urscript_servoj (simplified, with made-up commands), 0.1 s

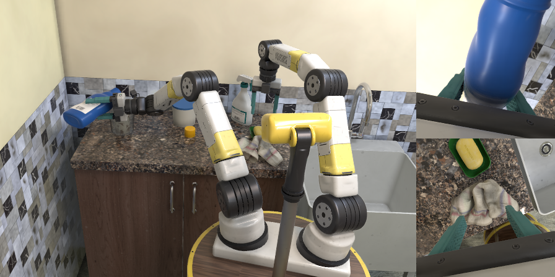R joints -36 33 -1 67 -7 85 36, 572 143 195, 0 0 -100, 0 -100 0, 75. L joints 31 37 -21 87 -103 61 -131, 414 827 181, -29 95 -7, 11 -4 -99, 61. Camera -1008 35 947, 85 18 -49, 23 -97 4
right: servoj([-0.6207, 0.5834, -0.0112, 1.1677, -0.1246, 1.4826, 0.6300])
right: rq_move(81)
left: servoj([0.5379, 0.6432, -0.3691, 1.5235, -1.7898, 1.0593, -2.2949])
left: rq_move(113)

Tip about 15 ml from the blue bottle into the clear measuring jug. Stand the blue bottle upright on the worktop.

left: servoj([0.5501, 0.6191, -0.3455, 1.5126, -1.7430, 1.0227, -2.2765])
left: rq_move(131)
